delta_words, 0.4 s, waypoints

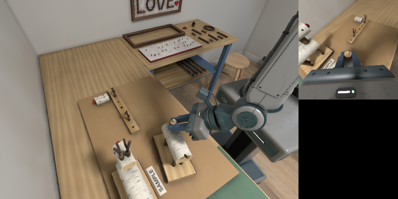R 84 439 305, -71 64 30, 39 0 92, 22. Camera 619, 0 72 69, 100 -1 0

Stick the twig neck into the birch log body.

R down 1 tipaway 0 open 11
